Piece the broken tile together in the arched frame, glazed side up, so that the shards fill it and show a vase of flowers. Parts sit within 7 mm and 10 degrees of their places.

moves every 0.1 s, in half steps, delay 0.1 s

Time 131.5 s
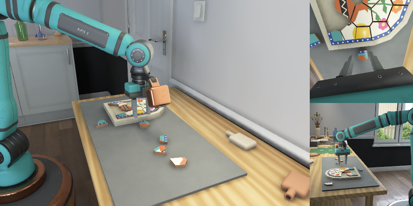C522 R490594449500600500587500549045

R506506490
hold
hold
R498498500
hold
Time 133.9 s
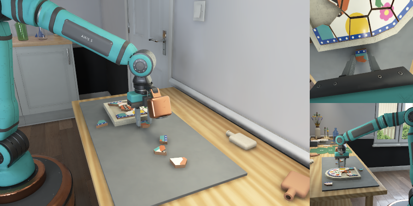C522 R492602447500600500589500546035

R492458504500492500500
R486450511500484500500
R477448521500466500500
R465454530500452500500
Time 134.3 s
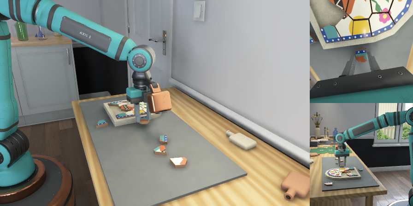C522 R491597447500600500587500549035

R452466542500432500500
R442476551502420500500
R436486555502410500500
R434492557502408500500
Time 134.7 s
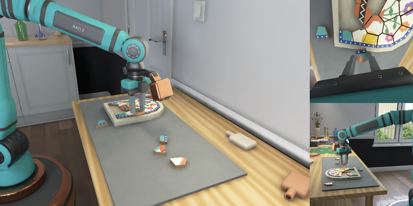C522 R485591454500600500565500576036

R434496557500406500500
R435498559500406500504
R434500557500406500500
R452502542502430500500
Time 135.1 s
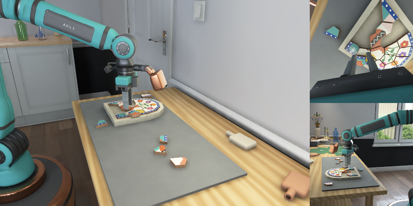C522 R474590463500600499517501599030

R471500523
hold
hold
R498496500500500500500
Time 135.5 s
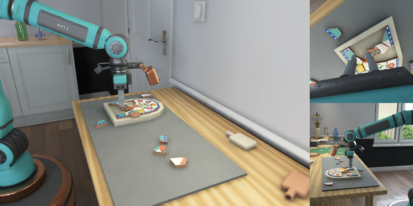C522 R468591469500600500486500599030

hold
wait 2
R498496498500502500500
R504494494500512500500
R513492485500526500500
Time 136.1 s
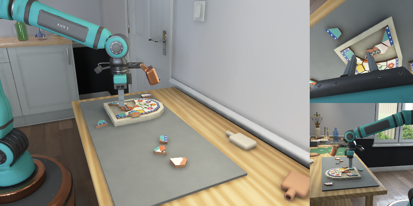C522 R468590469500600500487500599030

R531492473500550500500
R546494462500572500515
R554496456500586500500
R554496454500586500500
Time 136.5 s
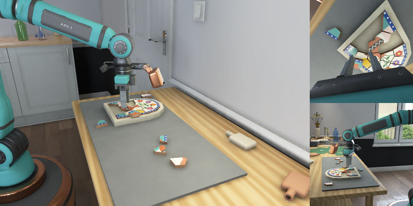C522 R474590464500600500516500599046

R540496462500570500500
R529496473500550500500
R513498485498528498500
R506498494498514498500
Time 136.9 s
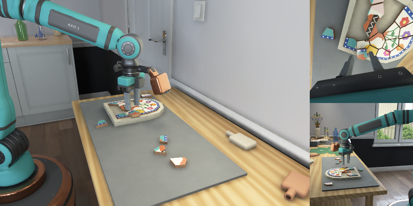C522 R481589458500600501553500585045

hold
hold
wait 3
R500512500500494500500
R502524500500490500500
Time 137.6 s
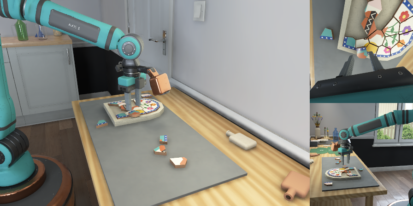C522 R481589458500600500556500583045

R502532500
R500528500
R496520500500498500500
R496512500
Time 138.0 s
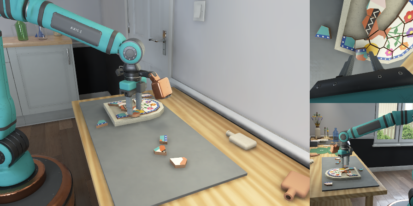C522 R482594458500600500552500585045

R498506500
R498502500500500500486
hold
hold
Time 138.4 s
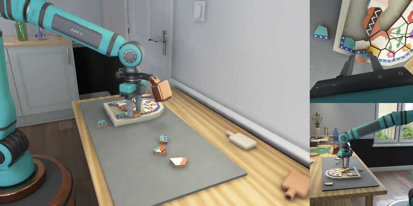C522 R482596458500600500552500585036

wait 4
R498492500
R496488500500498500500
R492482504500492500500
R486478509500482500500
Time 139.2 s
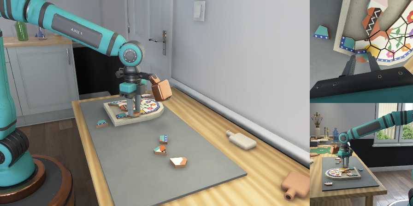C522 R482595458500600500552500586036

R475478519502468500500
R463478528502452500500
R450482538502432500500
R440488547500418498500
